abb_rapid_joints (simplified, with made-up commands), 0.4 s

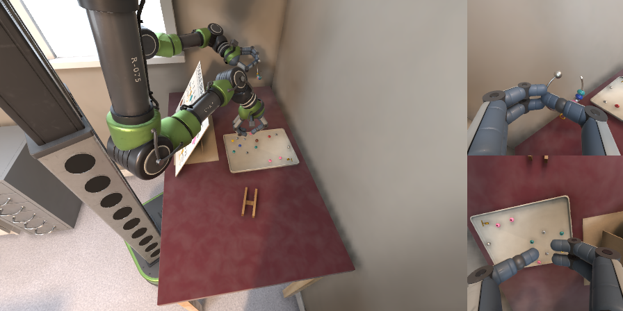R joints -17 -18 113 -32 -71 -123, 393 -181 147, 0 0 -100, -82 57 0, 16, tips 0 -17 130, 12 16 130, -12 16 130. L joints 5 15 70 66 -91 -23, 642 52 261, 63 -76 -14, -72 -51 -47, 0, tips 0 3 129, 12 -6 132, -12 -7 132. Torso joints 784. Base. Camera -38 -600 732, 42 49 -77, 78 -63 2
T_ROB_R: MoveAbsJ [-17.5,-17.8,113.0,-32.4,-71.1,-123.5], v10, fine, tool0;
T_ROB_R: g_MoveTo 16.2;
T_ROB_R: Set_thumb [0.0,-17.2,130.0];
T_ROB_R: Set_index [11.5,16.0,130.4];
T_ROB_R: Set_middle [-11.5,16.2,130.5];
T_ROB_L: MoveAbsJ [4.5,14.9,70.2,65.7,-90.7,-23.1], v10, fine, tool0;
T_ROB_L: g_MoveTo 0.0;
T_ROB_L: Set_thumb [0.0,2.7,129.3];
T_ROB_L: Set_index [11.5,-6.1,132.0];
T_ROB_L: Set_middle [-11.5,-6.5,132.0];
Set_torso [783.9];
Set_base [0.0,0.0,0.0];

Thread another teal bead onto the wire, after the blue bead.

T_ROB_R: g_MoveTo 15.6;
T_ROB_R: Set_thumb [0.0,-17.2,130.1];
T_ROB_R: Set_index [11.5,15.8,130.5];
T_ROB_R: Set_middle [-11.5,16.2,130.2];
T_ROB_L: MoveAbsJ [3.7,15.7,72.3,65.8,-91.0,-20.2], v60, fine, tool0;
T_ROB_L: Set_thumb [0.0,-2.2,126.3];
T_ROB_L: Set_index [11.5,-1.3,129.0];
T_ROB_L: Set_middle [-11.5,-1.6,129.1];
